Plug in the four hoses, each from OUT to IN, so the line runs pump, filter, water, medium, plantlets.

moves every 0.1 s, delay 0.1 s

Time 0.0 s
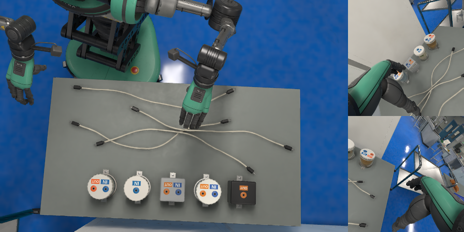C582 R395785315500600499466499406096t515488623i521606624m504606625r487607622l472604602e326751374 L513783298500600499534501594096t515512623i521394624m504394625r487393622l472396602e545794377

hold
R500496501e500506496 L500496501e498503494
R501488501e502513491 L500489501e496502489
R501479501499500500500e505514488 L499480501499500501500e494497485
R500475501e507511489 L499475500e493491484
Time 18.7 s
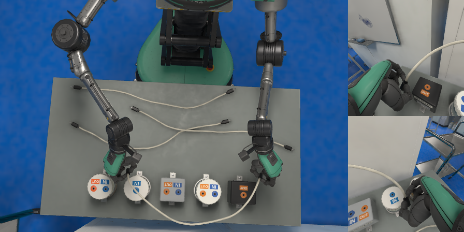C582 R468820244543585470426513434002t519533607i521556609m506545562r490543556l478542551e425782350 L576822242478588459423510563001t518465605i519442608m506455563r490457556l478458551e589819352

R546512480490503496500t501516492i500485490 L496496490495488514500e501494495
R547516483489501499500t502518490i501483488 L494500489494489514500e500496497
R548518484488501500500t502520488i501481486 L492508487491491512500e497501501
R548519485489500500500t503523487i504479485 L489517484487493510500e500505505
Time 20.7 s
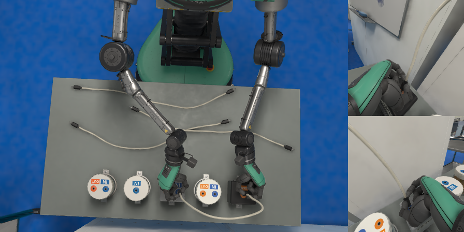C582 R508834228544570444425495434002t518533607i518556609m506545562r489543556l477542551e456792340 L567836226467558426411506545001t519465605i519442607m506455563r490457556l478458551e588820353

Lt501480489i504521484
hold
hold
hold
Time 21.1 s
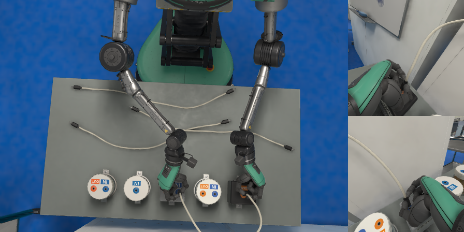C582 R508834228544570444425495434002t518533607i518556609m506545562r489543556l477542551e456792340 L567836226467558426411506545001t518465605i519442608m506455563r490457556l478458551e588820353

hold
hold
hold
Rt500512494l501500500
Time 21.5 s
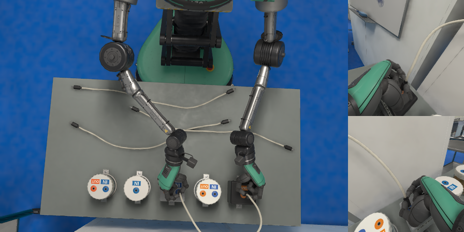C582 R508834228544570444425495434002t518533607i518556609m506545562r489543556l477542551e456792340 L567837226467558426411506545001t518465605i519442608m506455563r490457556l478458551e588820353

hold
hold
hold
R500501500498500499500 L500501500499500500500
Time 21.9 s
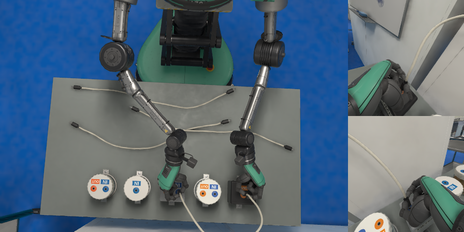C582 R508834228544570444425495434002t518533607i518556609m506545562r489543556l478542551e456792340 L567837226467558426411506545001t518465605i519442608m506455563r490457556l478458551e588820353

R499503500496500498500 L500502499498500499500
R498505500494500497500 L501504498498499498500
R497505500492499496500 L500505497497499498500
R498505501492499496500 L500505497
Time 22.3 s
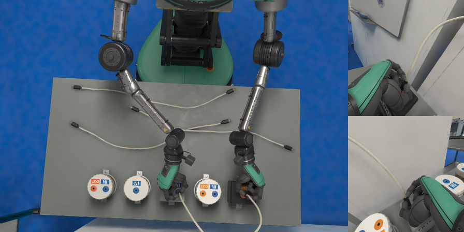C582 R508835228547564439425492434002t518533607i518556609m506545562r489543556l478542551e454795342 L568838225469556424411510544001t518465605i519442608m506455563r490457556l478458551e587820353

R499504501494499497500 L500504498498500499500
hold
hold
hold
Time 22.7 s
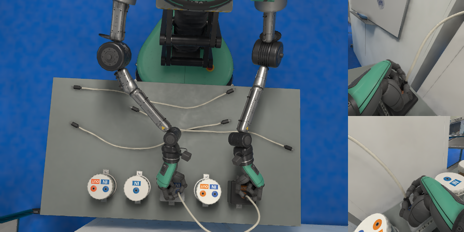C582 R507836228549559436425491434002t518533607i518556609m506545562r489543556l478542551e453797343 L568839225469555423411511544001t518465605i519442608m506455563r490457556l478458551e587820353

hold
hold
R499499500
hold
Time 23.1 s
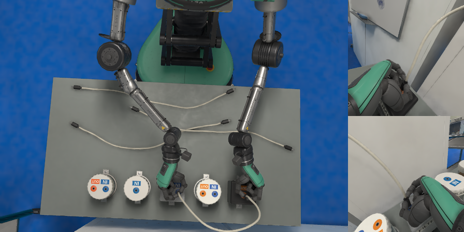C582 R507836228549559436425491434002t518533607i518556609m506545562r489543556l478542551e453797343 L568839225469555423411511544001t518465605i519442608m506455563r490457556l478458551e587820353

hold
hold
R500499500
Rt499512495i503487491
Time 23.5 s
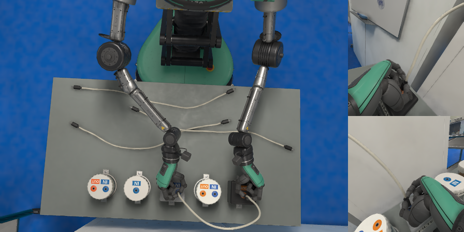C582 R507836228549559436425491434002t518533607i518556609m506545562r489543556l478542551e453797343 L568839225469555423411511544001t518465605i519442608m506455563r490457556l478458551e587820353

hold
hold
hold
hold
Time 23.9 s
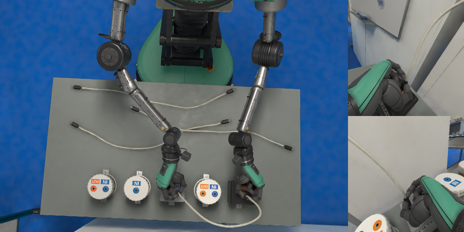C582 R507836228549559436425491434002t516533607i518556609m506545562r489543556l478542551e453797343 L568839225469555423411511544001t518465605i519442608m506455563r490457556l478458551e587820353

hold
hold
hold
hold
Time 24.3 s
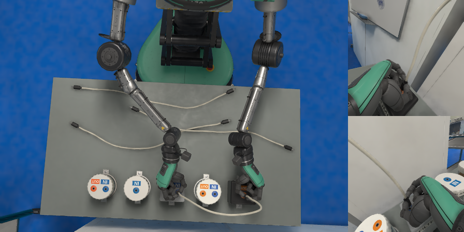C582 R507836228549559436425491434002t516533607i518556609m506545562r489543556l478542551e453797343 L568839225469555423411511544001t518465605i519442608m506455563r490457556l478458551e587820353

hold
hold
hold
hold
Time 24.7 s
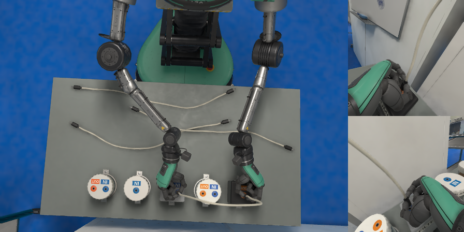C582 R507836228549559436425491434002t516533607i518556609m506545562r489543556l478542551e453797343 L568839225469555423411511544001t518465605i519442608m506455563r490457556l478458551e587820353

hold
hold
hold
hold
hold
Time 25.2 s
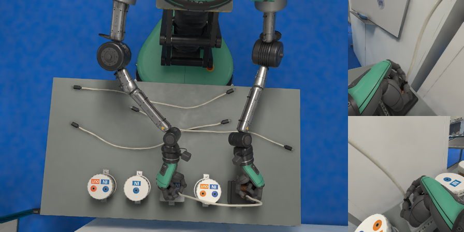C582 R507836228549559436425491434002t516533607i518556609m506545562r489543556l478542551e453797343 L568839225469555423411511544001t518465605i519442608m506455563r490457556l478458551e587820353

hold
hold
hold
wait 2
Lt501481490i505521483
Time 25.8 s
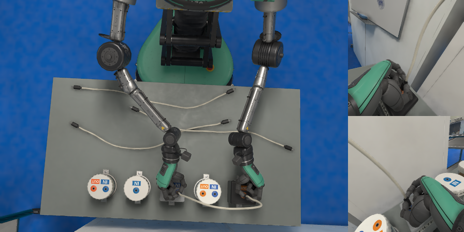C582 R507836228549559436425491434002t516533607i518556609m506545562r489543556l478542551e453797343 L568839225469555423411511544001t518465605i519442608m506455563r490457556l478458551e587820353

hold
hold
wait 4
R500500500 L500500501
R500502500 L500502501
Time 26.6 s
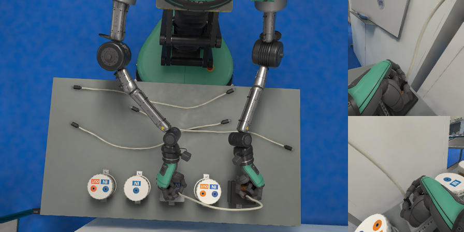C582 R507836228549559436425491434002t516533607i518556609m506545562r489543556l478542551e453797343 L568839225469555423411511544001t518465605i518442607m506455563r490457556l478458551e587820353

R500504501 L500503500
R500505501 L500505500
R500505500 L500505500
R500507500504501503500t502513494i503486490 L500506500506499497500
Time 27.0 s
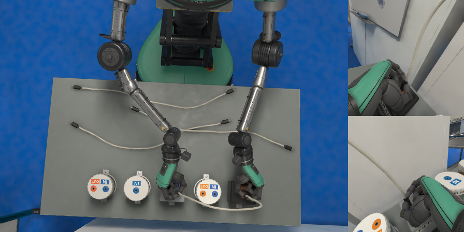C582 R507837228549559436425491434002t516533607i518556609m506545562r489543556l478542551e454798343 L568841225469555422411511544001t518465605i518442607m506455563r490457556l478458551e586820354

R500508500508501507500t502515493i504484488e509491494 L499506500512499494500
R501509500510501509500t502517491i504482486 L498507500514499493500
R500510500510502509500t501520490i504480485 L499509500515498493500
R500511500510501508500t501522488i505479483 L499510500514498494500
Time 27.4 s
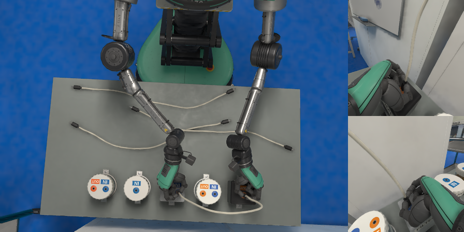C582 R507838228541571442425490434002t518534606i519556608m506545562r489543556l478542551e458793341 L568842225476570433411512544002t519465606i518442607m506455563r490457556l478458551e583816349

R500512501509501507500t501523487i505477481 L499508500513499494500
R499512501506501504500 L499508501509499496500
Rt503524485i505478483
Rt502524485 L499508502
